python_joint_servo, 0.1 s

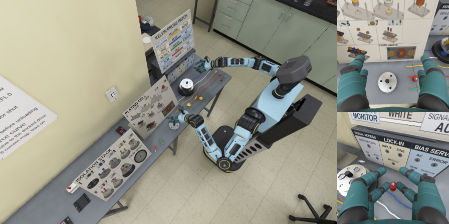R joints 56 33 -61 97 30 -50 128, 647 -51 1002, 77 37 -52, 43 -90 1, 26, tips 19 -21 131, 19 21 131, -19 14 130, -19 -13 129. L joints -19 44 30 132 -134 68 -78, 479 401 1008, 79 0 -62, 0 -100 0, 112, tips 19 66 131, 19 -66 131, -19 -66 131, -19 66 131. Torso joints 709. Base. Camera 147 805 2067, 32 -32 -89, -72 -69 -1
right.servo_j([0.979, 0.574, -1.073, 1.699, 0.526, -0.880, 2.232])
right.gripper.move(0.026)
right.move_thumb(0.019, -0.021, 0.131)
right.move_index(0.019, 0.021, 0.131)
right.move_middle(-0.019, 0.014, 0.130)
right.move_ring(-0.019, -0.013, 0.129)
left.servo_j([-0.339, 0.762, 0.526, 2.299, -2.341, 1.183, -1.366])
left.gripper.move(0.112)
left.move_thumb(0.019, 0.066, 0.131)
left.move_index(0.019, -0.066, 0.131)
left.move_middle(-0.019, -0.066, 0.131)
left.move_ring(-0.019, 0.066, 0.131)
torso.move(0.709)
base.move(0.000, 0.000, 0.000)

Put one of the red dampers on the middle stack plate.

right.servo_j([1.031, 0.445, -1.114, 1.656, 0.528, -0.912, 2.224])
right.move_middle(-0.019, 0.000, 0.124)
right.move_ring(-0.019, 0.000, 0.124)
left.servo_j([-0.342, 0.760, 0.526, 2.299, -2.341, 1.180, -1.369])
torso.move(0.710)
